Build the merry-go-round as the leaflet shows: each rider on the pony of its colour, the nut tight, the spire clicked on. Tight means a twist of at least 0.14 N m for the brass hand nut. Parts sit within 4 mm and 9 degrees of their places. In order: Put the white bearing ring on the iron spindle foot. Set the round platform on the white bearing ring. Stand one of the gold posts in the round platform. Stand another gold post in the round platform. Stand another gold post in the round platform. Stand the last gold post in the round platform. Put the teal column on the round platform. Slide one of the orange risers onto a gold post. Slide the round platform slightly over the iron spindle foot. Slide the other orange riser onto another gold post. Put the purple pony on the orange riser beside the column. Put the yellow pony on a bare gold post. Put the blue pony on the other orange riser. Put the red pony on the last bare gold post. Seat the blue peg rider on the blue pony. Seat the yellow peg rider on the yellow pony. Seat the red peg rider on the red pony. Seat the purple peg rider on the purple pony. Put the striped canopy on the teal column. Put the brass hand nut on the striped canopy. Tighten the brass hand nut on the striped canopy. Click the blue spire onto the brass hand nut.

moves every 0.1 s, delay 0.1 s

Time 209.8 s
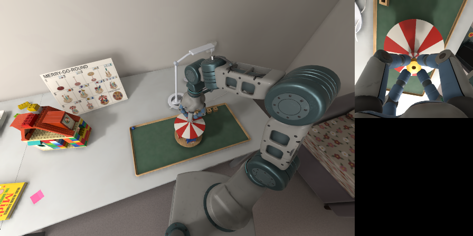C555 R518640350500600501477501403024t500479657i521500657m500522657r478500657e563551298 E508555

R499503500500499499500i490501496m499487494r511501495
R499505500499499499500i490501496m499487494r511501495
R500506500i490501496m498487494r511501495
R500506501i490501496m498488494r511501495
R501505500i490501496m498488494r511501495
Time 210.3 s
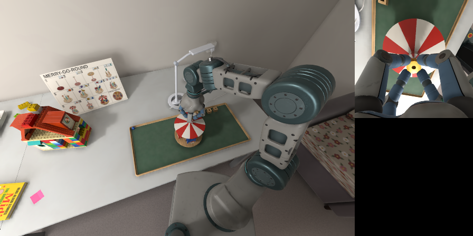C555 R518643350500600500477500403024t500479657i521500657m500522657r478500657e562552300 E508555

R500505500i490501496m498488494r511501495
R500505500i490501496m498487494r511501495
R500506500i490501496m498487494r511501495
R500506500i490501496m498487495r511501495
R500505500i490501495m498487494r511501495
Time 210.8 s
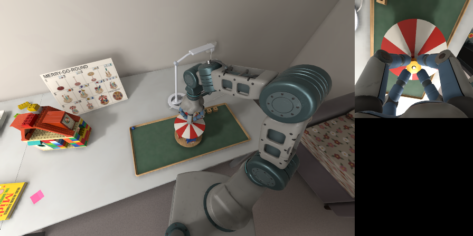C555 R518645351500600500477500403024t500479657i521500657m500522657r478500657e561552300 E508555

R500505500i490501495m498487494r511501495
R500504500i490501495m498487494r511501495
R500500500i491501496m498488494r511501495
Ri491501496m498488494r511501495
Ri491501496m498488494r511501495
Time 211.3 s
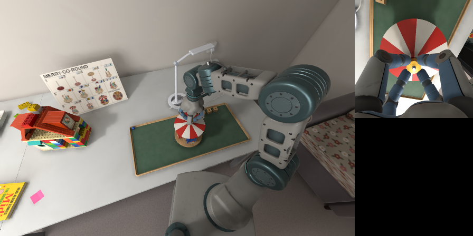C555 R518646350500600500477500403024t500479657i522500657m500522657r478500657e561552300 E508555

Ri491501496m498488494r511501495
Ri491501496m498487494r511501495
Ri491501496m498487494r511501495
R500500500500502500500i491501496m498487495r511501495
R500500500500520500500i491501496m498488495r511501495
R500500500500541500500i491501496m498487494r511501495
R500500500500551500500i491501496m498487494r511501495
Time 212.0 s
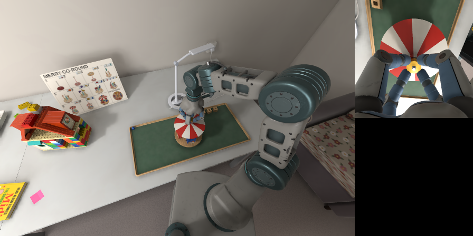C555 R518646350500600500449500414024t500479657i522500657m500522657r478500657e561552300 E508555

R500500500500553500500i491501496m498487494r511501495
R500500501500553500500i491501496m498487494r511501495
R500500501500553500500i491501496m498487494r511501495
R500500501500553500500i491501496m498487494r511501495
R500500501500553500500i491501496m498487494r511501495
